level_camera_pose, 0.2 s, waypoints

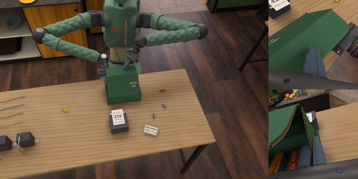R -148 1300 978, 18 21 -96, -98 1 -18, 3. L -21 1210 1064, -50 70 -51, -72 0 69, 0. Base. Camera 1423, 3 81 58, 100 -4 0
R463825495518521404402501482003 L495803516450570449428500569000 B500500500

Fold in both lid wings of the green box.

R463825494518521404402501482004 L496801514446572457432493573008 B500501500
